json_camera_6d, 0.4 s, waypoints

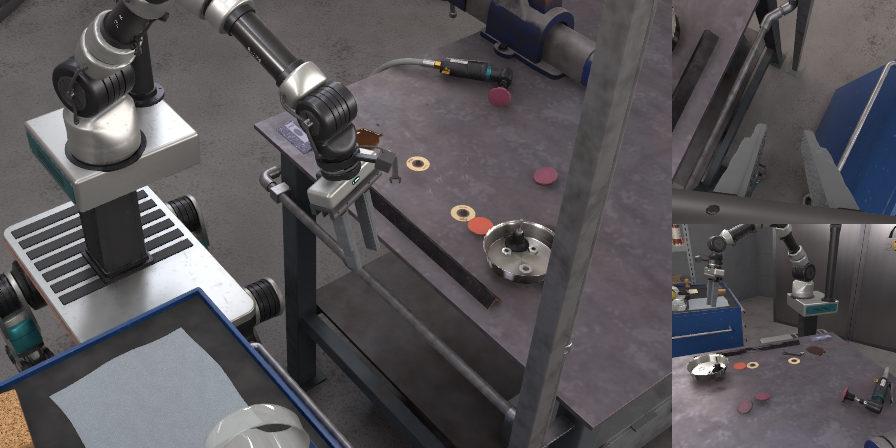R 44 46 1646, 21 79 58, -59 58 -56, 41. Camera 2162, 1 -74 -67
{"arm": {"position": [0.044, 0.046, 1.646], "rotation": [0.778, 0.222, -0.588, -0.590, 0.578, -0.564], "gripper": 0.041}}

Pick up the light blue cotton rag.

{"arm": {"position": [-0.070, 0.085, 1.570], "rotation": [0.683, 0.426, -0.593, -0.727, 0.474, -0.497], "gripper": 0.045}}
